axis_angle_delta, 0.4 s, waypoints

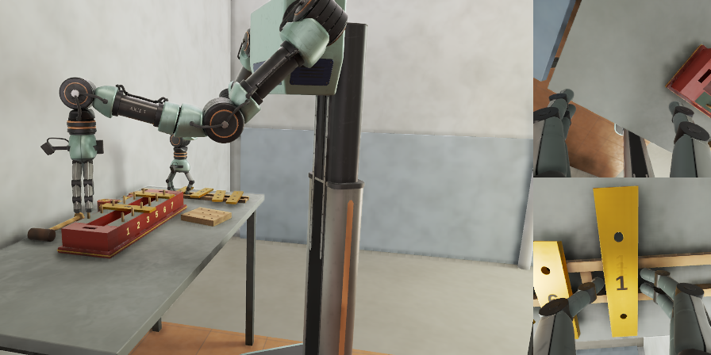R 306 -685 787, 2 -1 -100, 86 -50 2, 50, tips 0 -34 146, 12 33 147, -12 33 147. L 600 153 981, 0 0 -100, 0 -100 0, 126, tips 0 75 145, 12 -74 147, -12 -74 147. Base. Camera 487 1142 1222, -30 -93 -20, -95 30 2

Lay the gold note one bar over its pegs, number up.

right position: 0.0 0.0 0.0; gripper: 2.7; thumb: 0.0 1.5 -0.3; index: 0.0 -1.2 -0.2; middle: 0.0 -1.2 -0.2
left position: 0.0 0.0 0.0
base: 0.0 0.0 0.0
